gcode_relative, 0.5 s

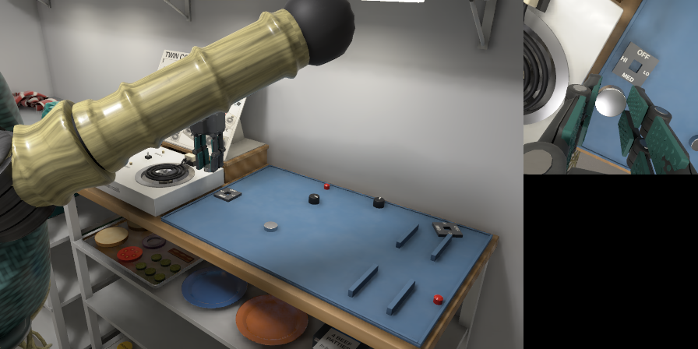R 632 -66 979, 0 -1 -100, 26 -97 1, 31. Base. Camera -146 -884 1444, 71 58 -41, 63 -77 0

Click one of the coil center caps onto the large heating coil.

G91 G1 X-14.4 Y118.8 Z13.6 A0.0 B0.0 C0.0 S21.7
